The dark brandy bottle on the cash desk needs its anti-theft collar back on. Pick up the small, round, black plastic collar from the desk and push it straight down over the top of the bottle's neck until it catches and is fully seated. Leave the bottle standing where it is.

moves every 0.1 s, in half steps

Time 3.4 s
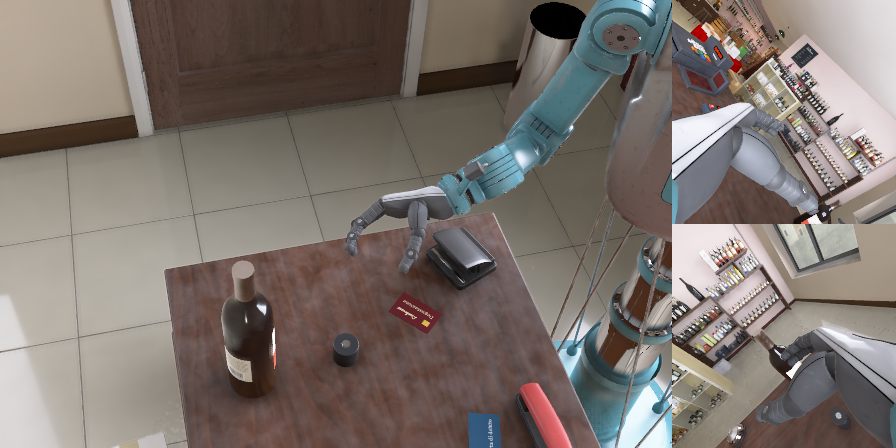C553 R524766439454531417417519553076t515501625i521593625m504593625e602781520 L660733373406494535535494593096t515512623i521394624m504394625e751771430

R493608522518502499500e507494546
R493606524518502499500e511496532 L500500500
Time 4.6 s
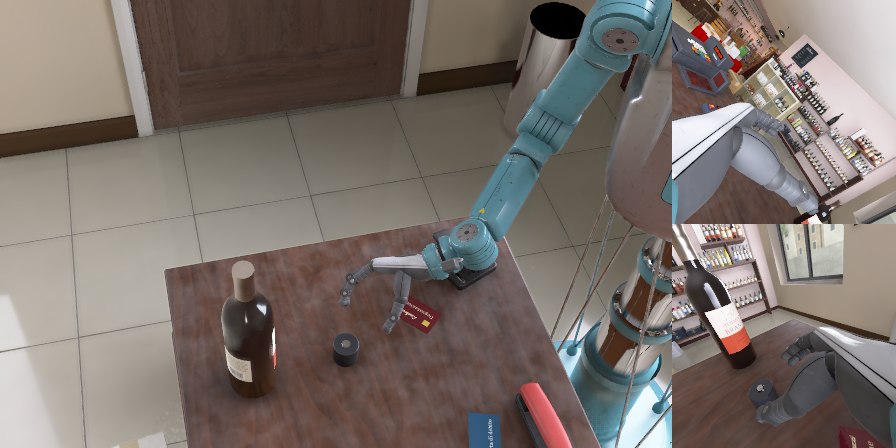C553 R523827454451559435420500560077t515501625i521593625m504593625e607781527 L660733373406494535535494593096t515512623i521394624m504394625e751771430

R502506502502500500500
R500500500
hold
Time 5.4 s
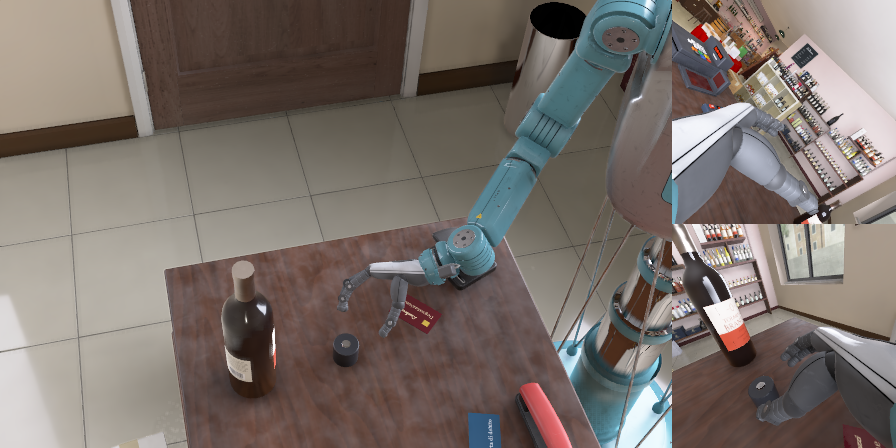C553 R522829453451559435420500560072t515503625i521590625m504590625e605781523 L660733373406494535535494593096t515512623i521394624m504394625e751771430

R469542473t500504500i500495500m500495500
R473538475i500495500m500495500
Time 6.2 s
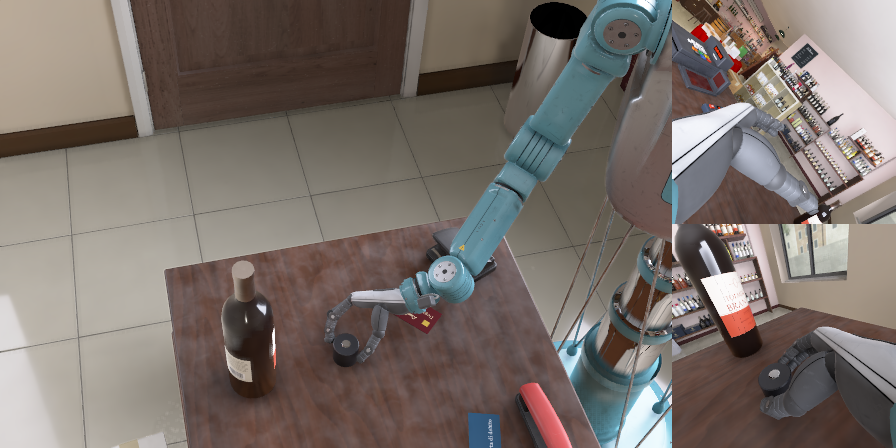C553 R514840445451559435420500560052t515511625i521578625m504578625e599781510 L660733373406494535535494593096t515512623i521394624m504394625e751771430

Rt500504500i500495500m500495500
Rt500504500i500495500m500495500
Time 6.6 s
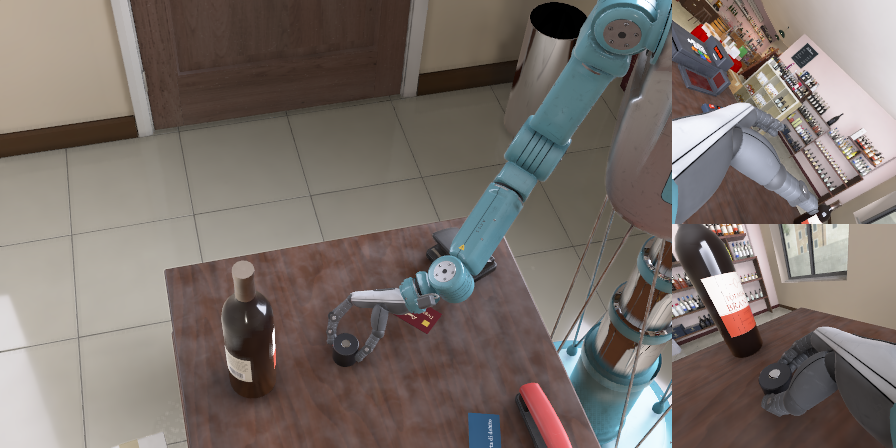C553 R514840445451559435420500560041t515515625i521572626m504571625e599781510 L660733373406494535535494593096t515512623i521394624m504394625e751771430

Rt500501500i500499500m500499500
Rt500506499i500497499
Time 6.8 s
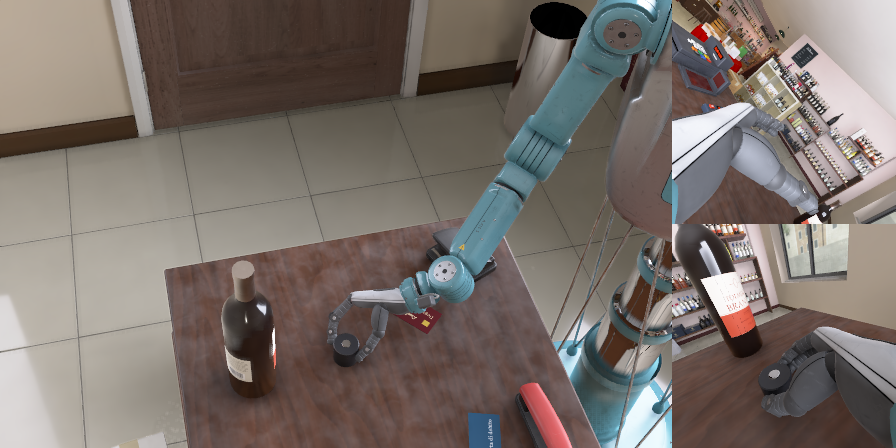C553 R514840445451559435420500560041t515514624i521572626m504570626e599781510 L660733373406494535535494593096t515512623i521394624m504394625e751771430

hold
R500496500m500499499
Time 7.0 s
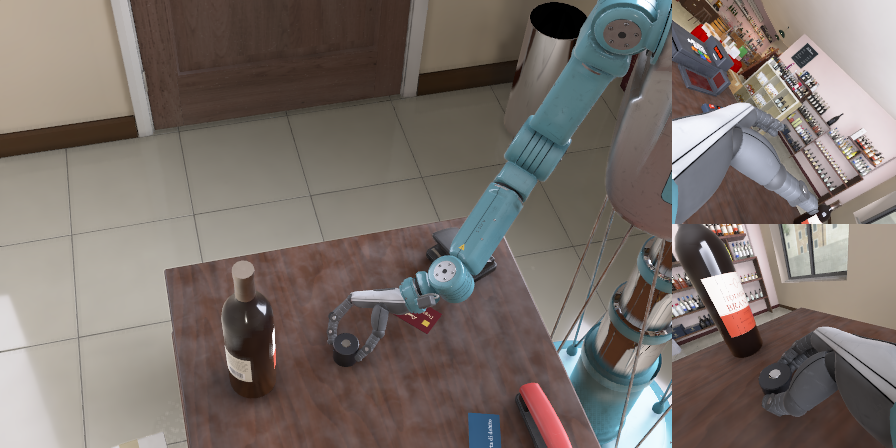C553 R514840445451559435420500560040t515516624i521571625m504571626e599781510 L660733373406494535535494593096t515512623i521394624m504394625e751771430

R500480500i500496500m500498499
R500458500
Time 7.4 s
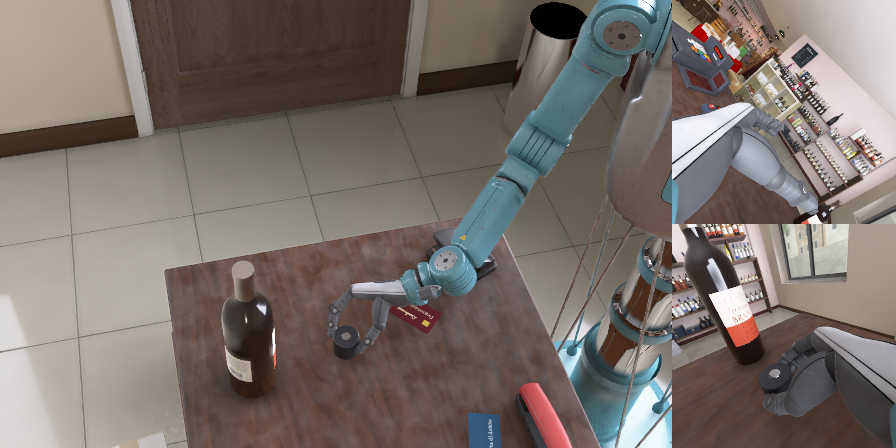C553 R514832445451559436420500560040t515516624i521571626m504571625e600781514 L660733373406494535535494593096t515512623i521394624m504394625e751771430

R490398498500496500500e485492540
R488390496500496500500e479490533
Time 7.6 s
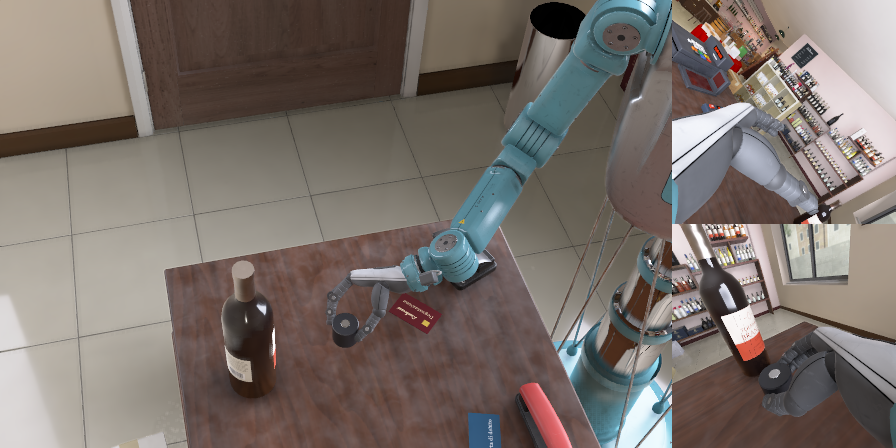C553 R513821445452559435419500559040t515516624i521571626m504571625e598780519 L660733373406494535535494593096t515512623i521394624m504394625e751771430

R486388494500496500500e471488525
R484388494500496500500e465486519
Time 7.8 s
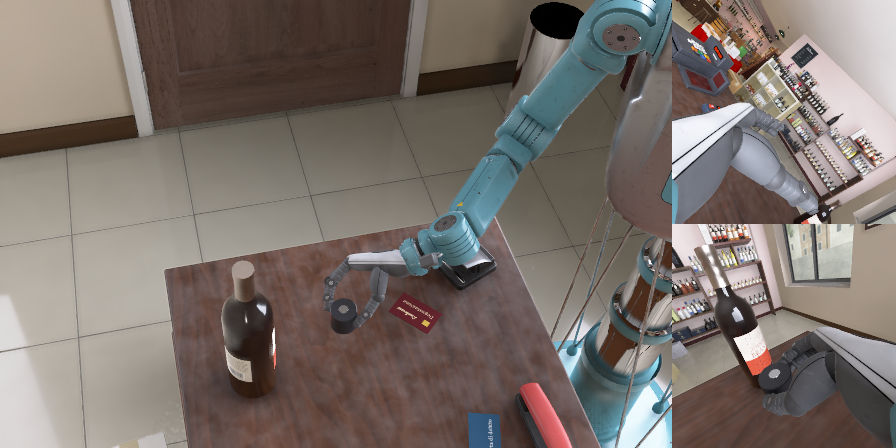C553 R512809444453559434419500558040t515516624i521571626m504571625e595779521 L660733373406494535535494593096t515512623i521394624m504394625e751771430

R478388495500496502500e458482511
R474388493498496502500e452480503
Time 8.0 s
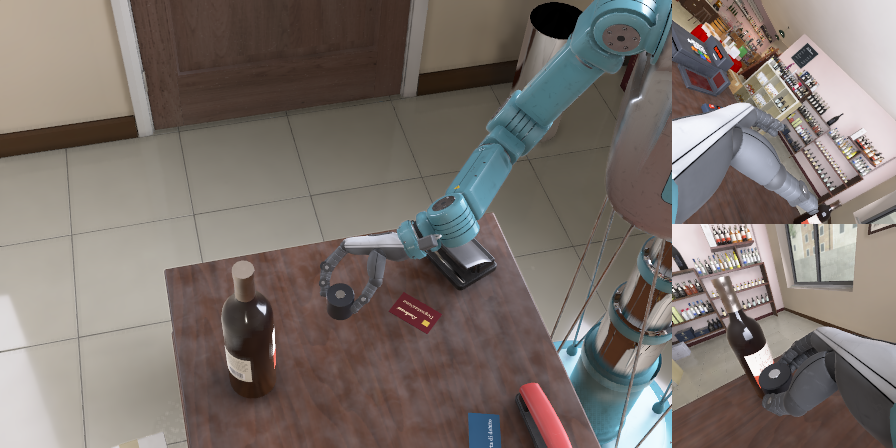C553 R510797444454559434418500557040t515516624i521571626m504571625e591777523 L660733373406494535535494593096t515512623i521394624m504394625e751771430

R472390491498496500500e448478495
R468390491500496500500e444476486
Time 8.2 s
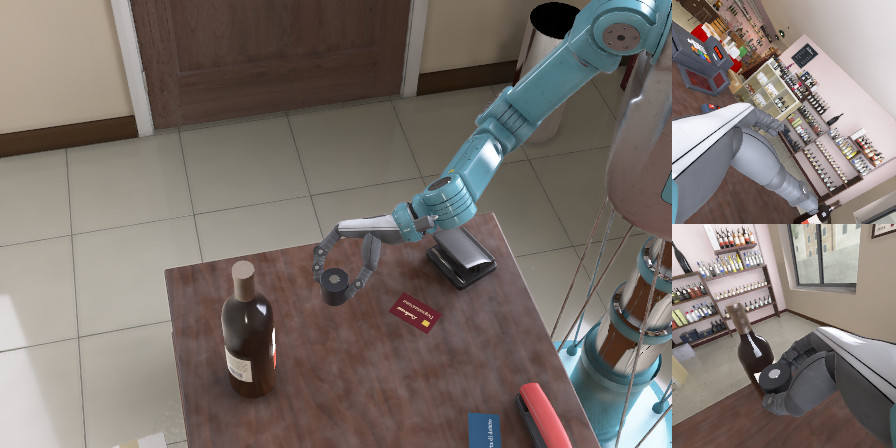C553 R507785443455559433417500556040t515516624i521571626m504571625e585775522 L660733373406494535535494593096t515512623i521394624m504394625e751771430

R462392489500496500500e441470480
R458396489500496500500e437466476
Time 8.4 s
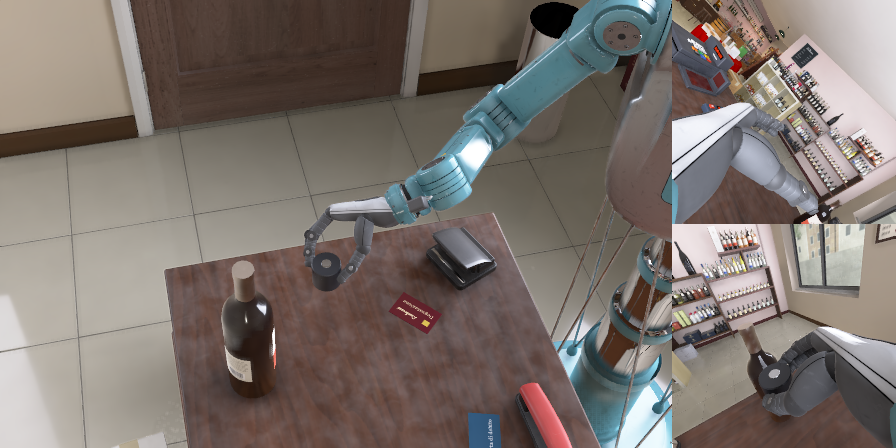C553 R503774442456559432416500555040t515516624i521571626m504571625e579772520 L660733373406494535535494593096t515512623i521394624m504394625e751771430

R450400487500496500500e435460470
R442404484500496500500e435454466
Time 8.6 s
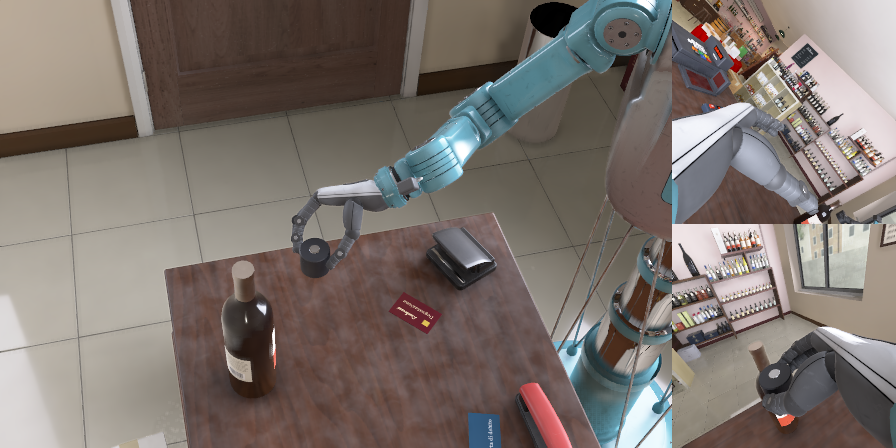C553 R498763441457559432415500553040t515516624i521571626m504571625e572768517 L660733373406494535535494593096t515512623i521394624m504394625e751771430

R429418480500496500500e437448462
R417438478500496502500
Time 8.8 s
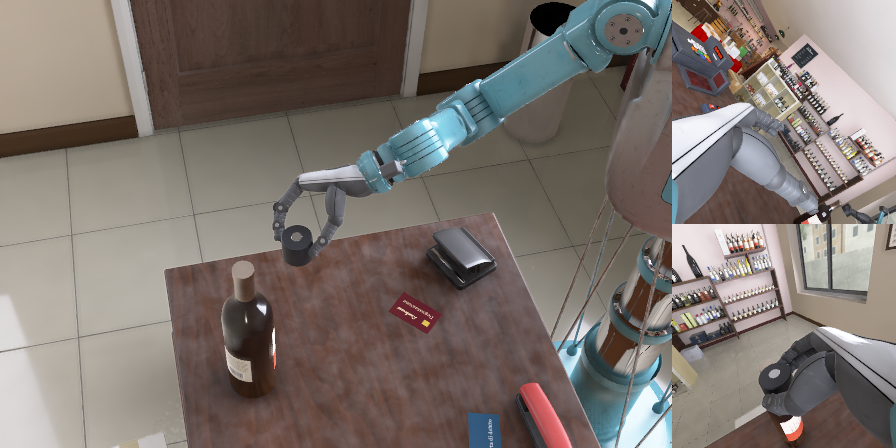C553 R493756439458559431415500552040t515516624i521571626m504571625e565762513 L660733373406494535535494593096t515512623i521394624m504394625e751771430

R417472478
R425502480500498500500
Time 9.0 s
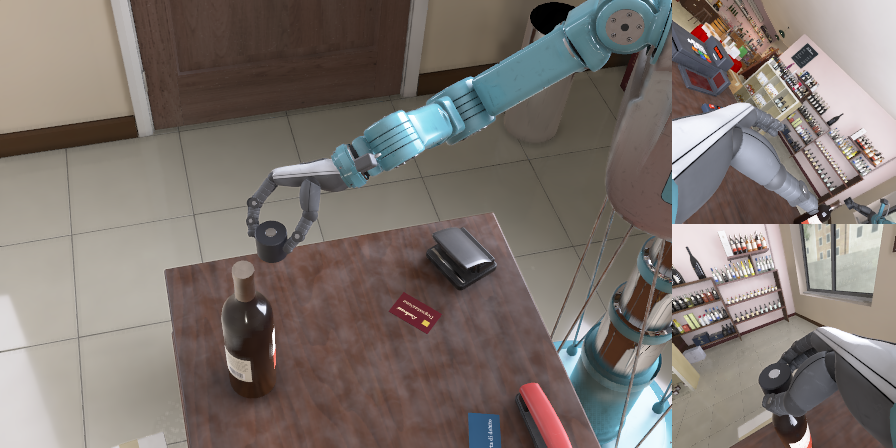C553 R482750436459559431414500551040t515516624i521571626m504571625e561758509 L660733373406494535535494593096t515512623i521394624m504394625e751771430

R446520484500498500500
R466522489
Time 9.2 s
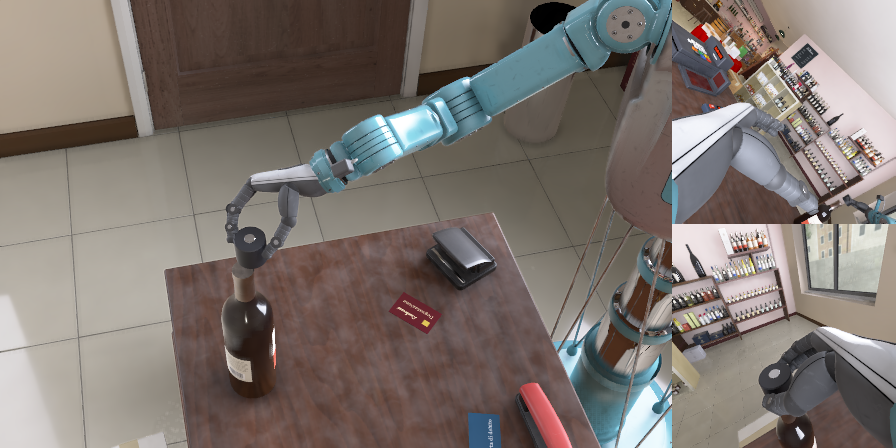C553 R475752434460559430414500550040t515516624i521571626m504571625e559755506 L660733373406494535535494593096t515512623i521394624m504394625e751771430

R484516496
hold
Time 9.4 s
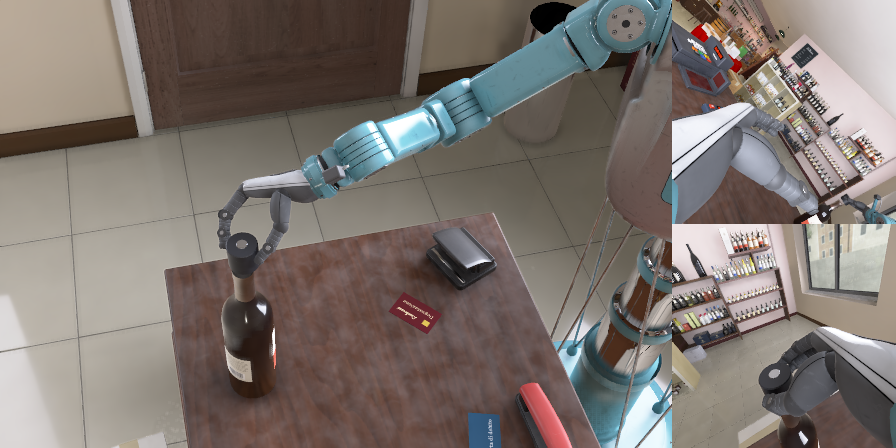C553 R473753434460559430414500550040t515516624i521571626m504571625e559755505 L660733373406494535535494593096t515512623i521394624m504394625e751771430

R500502500
hold
hold
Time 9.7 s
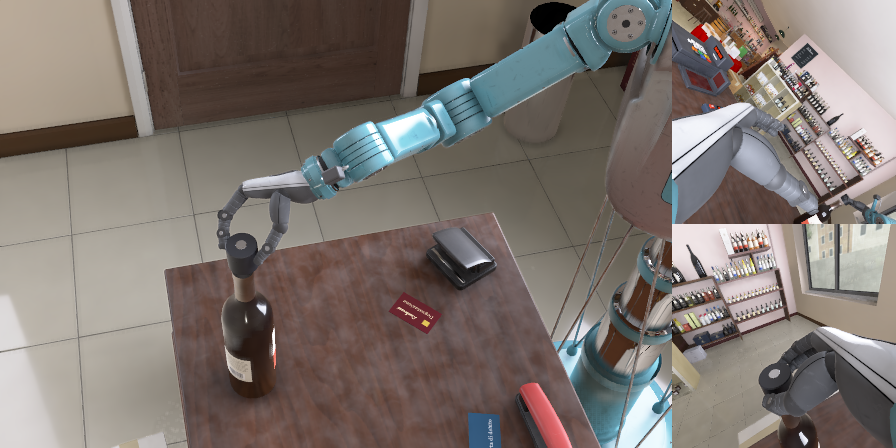C553 R473754434459559430414500550040t515516624i521571626m504571625e559755505 L660733373406494535535494593096t515512623i521394624m504394625e751771430

R500506500498500502500
R498508500498500504500
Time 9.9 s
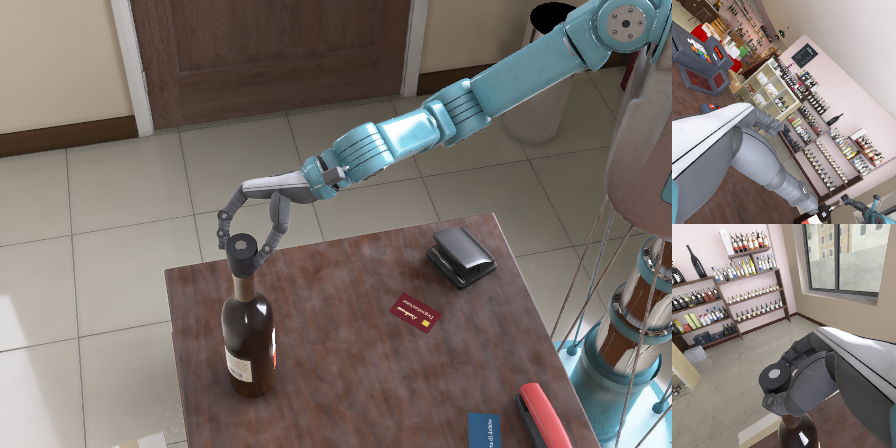C553 R473754434459558430414500550040t515516624i521571626m504571625e559755505 L660733373406494535535494593096t515512623i521394624m504394625e751771430

R498510500
R500512500
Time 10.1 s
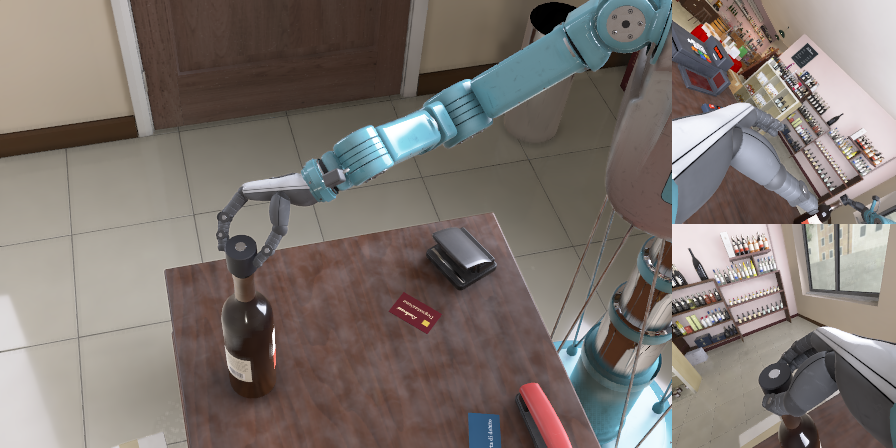C553 R473755434458558430414499550040t515516624i521571626m504571625e559756505 L660733373406494535535494593096t515512623i521394624m504394625e751771430

R500512500498500500500
R500510500
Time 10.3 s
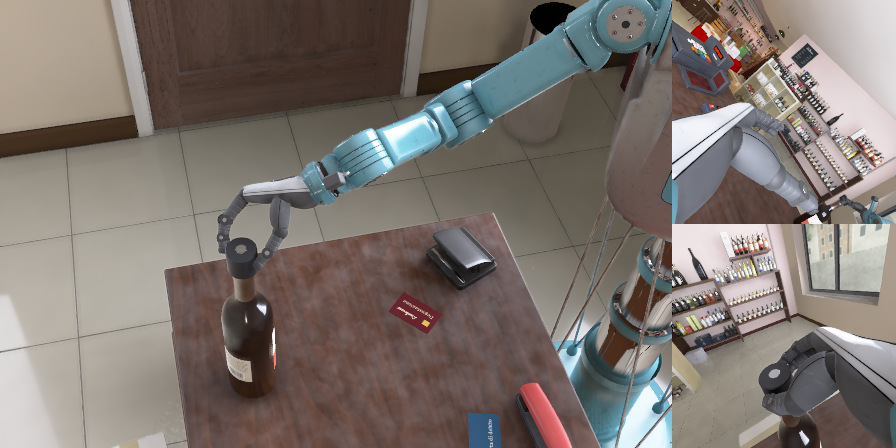C553 R473756433458557429414499550040t515516624i521571626m504571625e560757506 L660733373406494535535494593096t515512623i521394624m504394625e751771430

R500510500
R500512500
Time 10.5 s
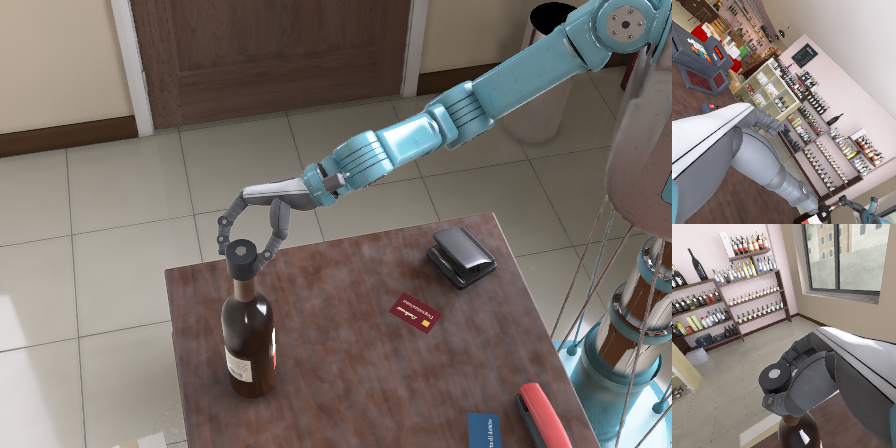C553 R473757433458557429414499550040t515516624i521571626m504571625e560757506 L660733373406494535535494593096t515512623i521394624m504394625e751771430

R500512500
R500512500
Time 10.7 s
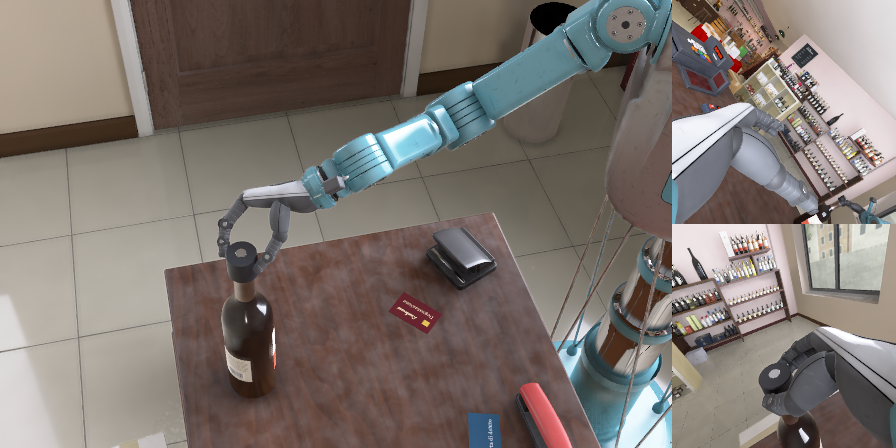C553 R473758433459557429414499550040t515516624i521571626m504571625e561758506 L660733373406494535535494593096t515512623i521394624m504394625e751771430

R500510500
R500510500
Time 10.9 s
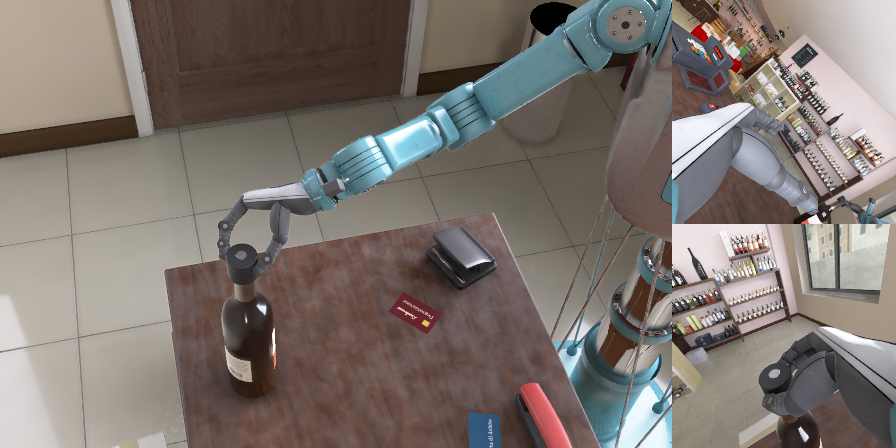C553 R473760433459557429413499550040t515516624i521571626m504571625e561758506 L660733373406494535535494593096t515512623i521394624m504394625e751771430

R500512500
R500512500e500500506
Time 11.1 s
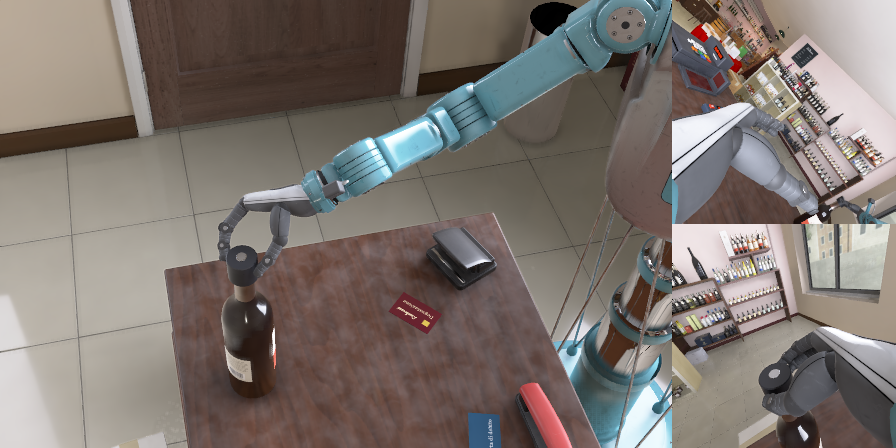C553 R473761433459557429413499550040t515516624i521571626m504571625e561758506 L660733373406494535535494593096t515512623i521394624m504394625e751771430

R500510500
R500510500
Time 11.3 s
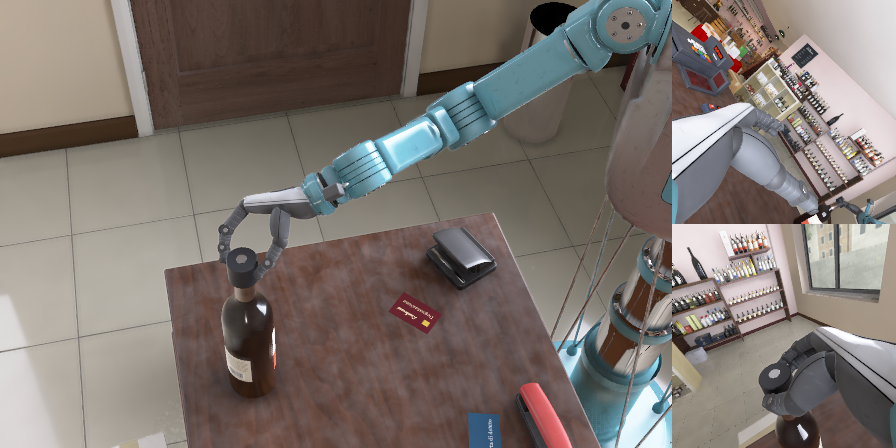C553 R473762433458557429414499550040t515516624i521571626m504571625e561758506 L660733373406494535535494593096t515512623i521394624m504394625e751771430

R500512500
R500512500
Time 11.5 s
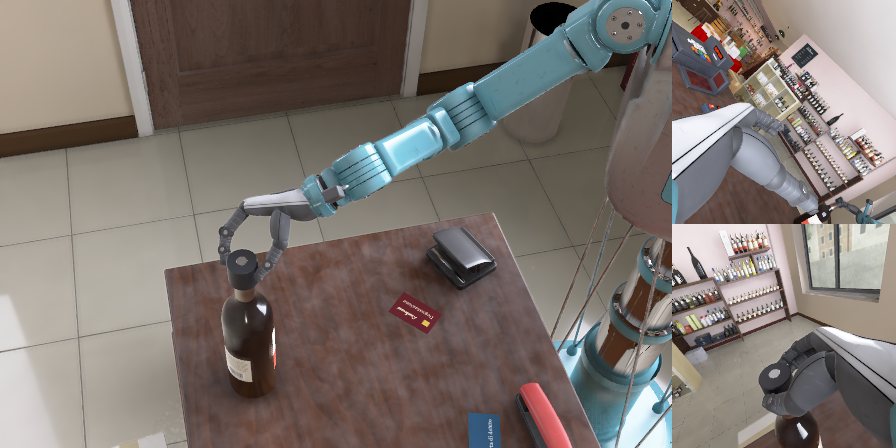C553 R473763433458557429414499550040t515516624i521571626m504571625e562759506 L660733373406494535535494593096t515512623i521394624m504394625e751771430

hold
hold
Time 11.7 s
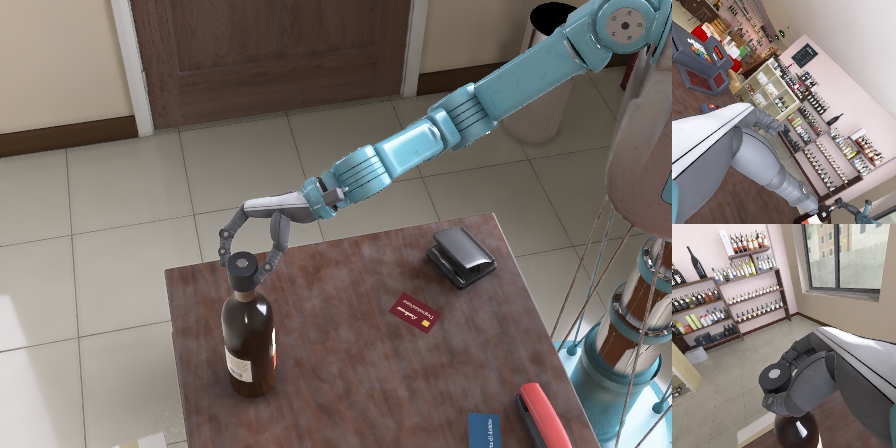C553 R473764433459557429414499550040t515516624i521571626m504571625e562759506 L660733373406494535535494593096t515512623i521394624m504394625e751771430

hold
R500504500t502513499i499491498m500496499
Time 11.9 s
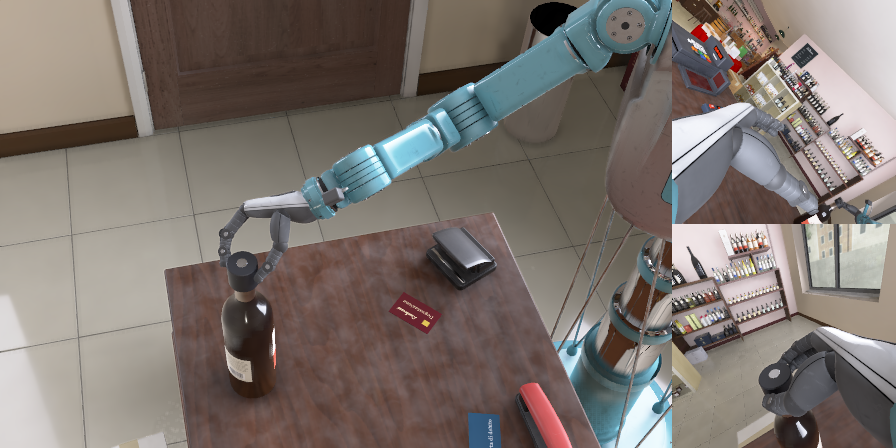C553 R473764433458557429414499550040t515516624i521571626m504571625e562759506 L660733373406494535535494593096t515512623i521394624m504394625e751771430

R500508500t503525495i499484495m500492497
R500514500t504536490i499476492m500488496
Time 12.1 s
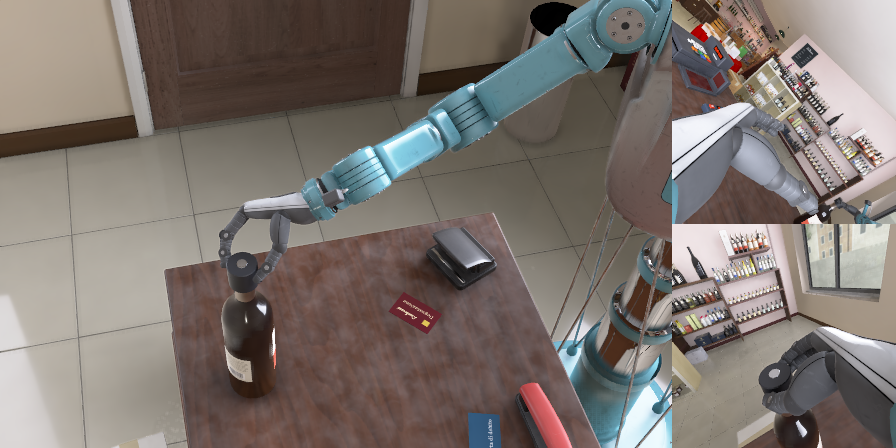C553 R473765433458557429413499550037t516518624i521570625m504569625e562759506 L660733373406494535535494593096t515512623i521394624m504394625e751771430

R500518500t503532491i500478493m500489497
R500524500t502534490i499477493m500489497
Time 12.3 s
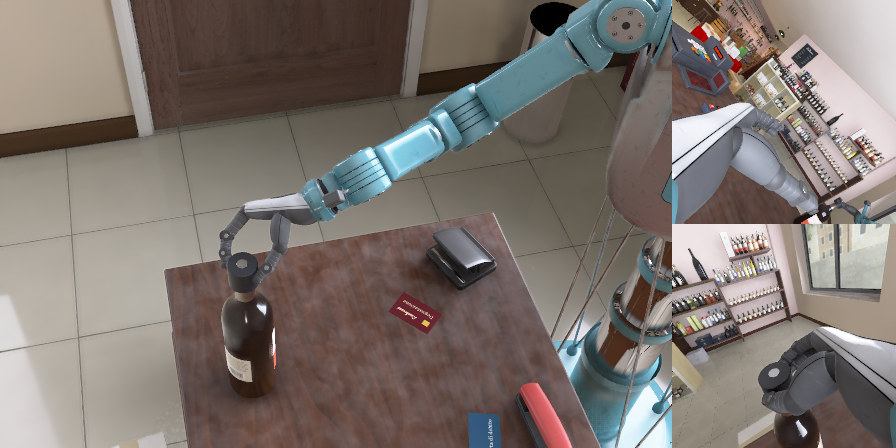C553 R473765434458556429413499550037t517518624i522570625m504569625e562760506 L660733373406494535535494593096t515512623i521394624m504394625e751771430

R500532498502500498500t502536489i499476492m500488497
R498538498
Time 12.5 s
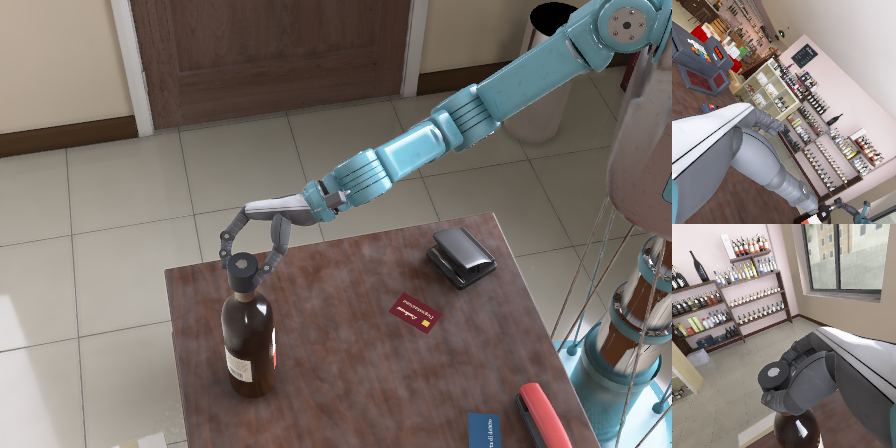C553 R473766434457555428413498550036t518518624i521570625m504569625e563760506 L660733373406494535535494593096t515512623i521394624m504394625e751771430

R498544498m500488496
R498546498
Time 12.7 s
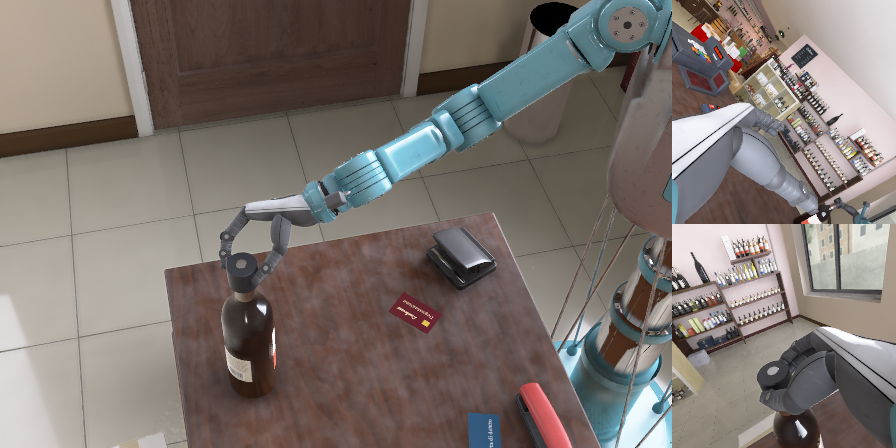C553 R473766434457555428413498550036t521518624i522570625m504568624e563760506 L661733373406494535535494593096t515512623i521394624m504394625e751771430

R498548496
hold
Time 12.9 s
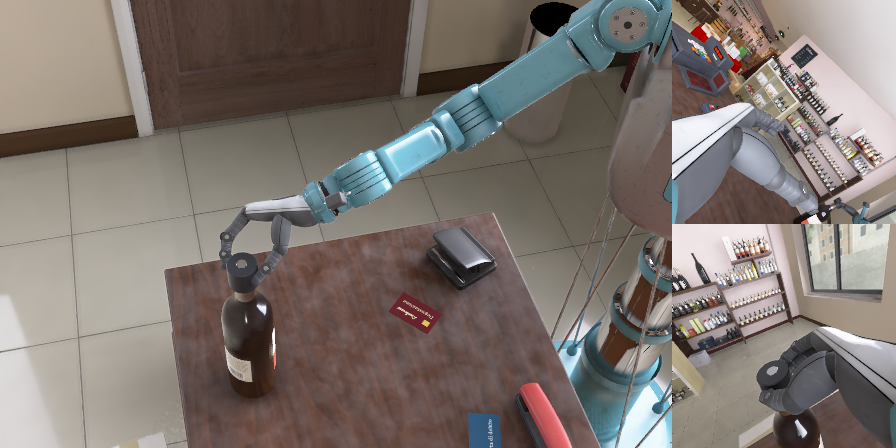C553 R473767434457554428413497550036t521518624i522570625m505568624e563760507 L661733374407494535535494593096t515512623i521394624m504394625e751771430

R498546496
hold
hold
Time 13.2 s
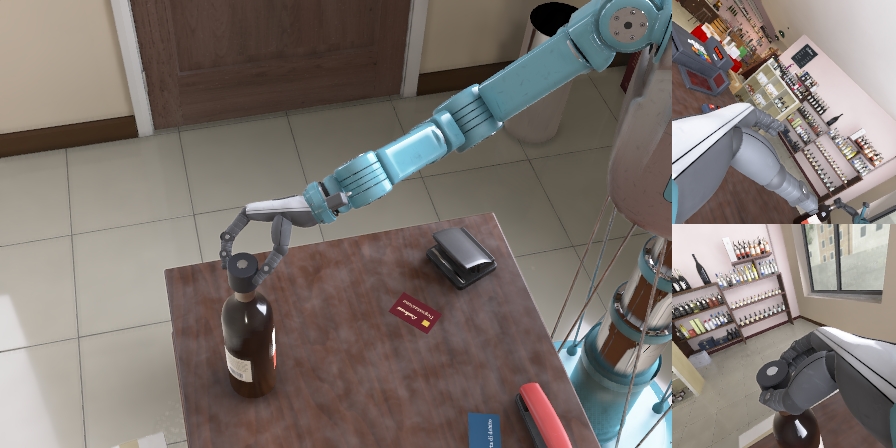C553 R473767434457554428413497550036t521518624i522569625m505568624e563761507 L661733373407494535535494593096t515512623i521394624m504394625e751771430

R498534496
R498522496
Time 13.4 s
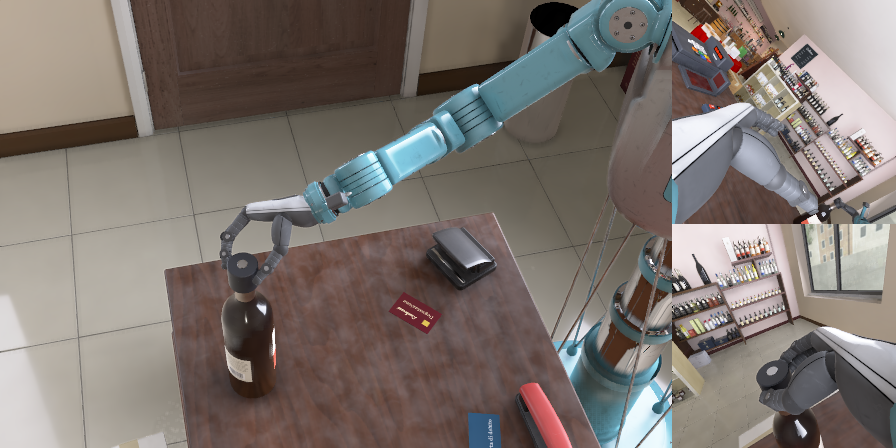C553 R473766434457555428413497550036t520518624i522570625m505568624e563760507 L661733373407494535535494593096t515512623i521394624m504394625e751771430

R498510496
R500500496
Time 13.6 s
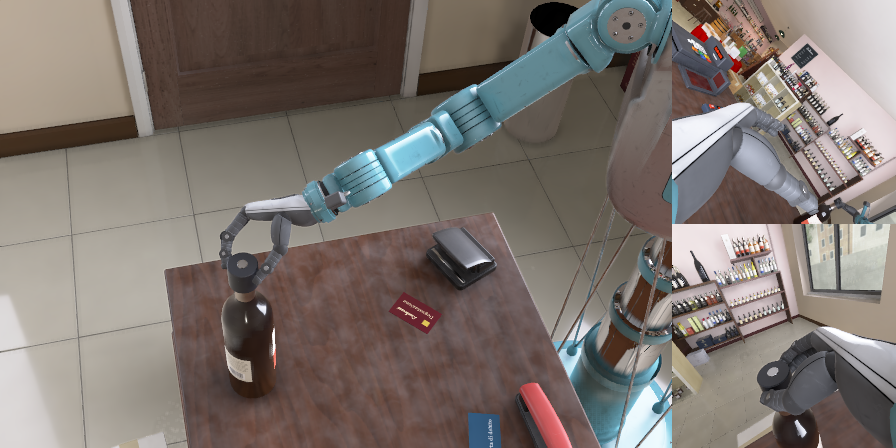C553 R473766434458556429413498550036t519518624i522569625m504568624e563760506 L660733373406494535535494593096t515512623i521394624m504394625e751771430

R500494498
R500490498
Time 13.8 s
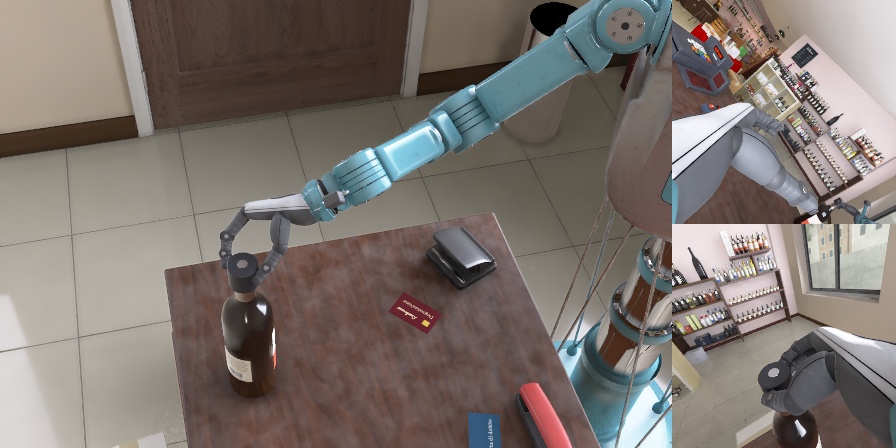C553 R473766434458557429413499550036t517518625i521570625m504569624e563760506 L660733373406494535535494593096t515512623i521394624m504394625e751771430

Rt502533490i499479493m500490497e494492504
Rt503528493i499482495m501491498
